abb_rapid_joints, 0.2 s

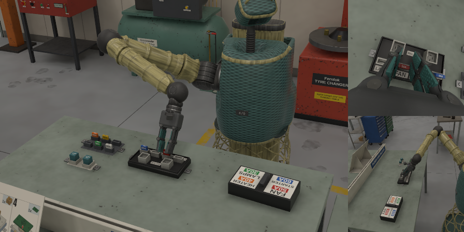R joints 136 50 54 128 77 67 84, 692 -197 78, 59 -5 -80, -10 -99 -1, 28. Torso joints 427. Base. Camera 2070 419 1049, -81 -33 -48, -35 93 -5
MoveAbsJ [136.3,49.6,54.4,127.8,76.7,67.1,84.3], vmax, fine, tool0;
g_MoveTo 27.8;
Set_torso [426.8];
Set_base [0.0,0.0,0.0];

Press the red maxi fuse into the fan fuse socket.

MoveAbsJ [134.9,49.3,53.4,127.8,75.0,66.4,85.2], vmax, fine, tool0;
g_MoveTo 0.0;
Set_base [-0.1,0.0,0.0];
